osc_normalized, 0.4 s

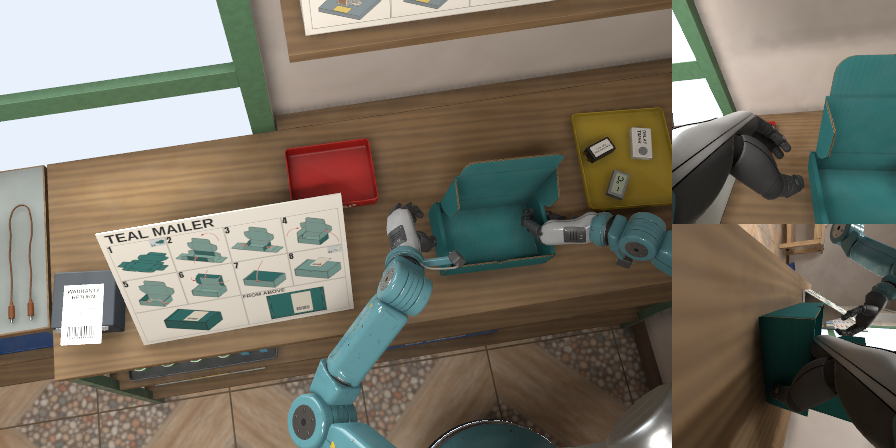R 608 -89 825, 70 15 -69, -15 99 6, 3, tips 16 40 123, 16 58 124, 4 58 124. L 584 167 947, 20 -52 -83, -94 -35 0, 37, tips 15 -21 124, 21 -73 125, 4 -73 125. Base. Camera 219 386 2196, 30 -5 -95, -16 -99 0

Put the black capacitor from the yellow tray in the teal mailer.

[0.000, 0.000, 0.000, 0.000, 0.000, 0.000, 1.00, 0.000, 0.000, 0.000, 0.000, 0.000, 0.000, 0.000, 0.000, 0.000, 0.000, 0.000, 0.000, 0.000, 0.000, 0.000, 0.23, 0.000, 0.000, 0.000, 0.000, 0.000, 0.000, 0.000, 0.000, 0.000, 0.389, -0.093, 0.007]
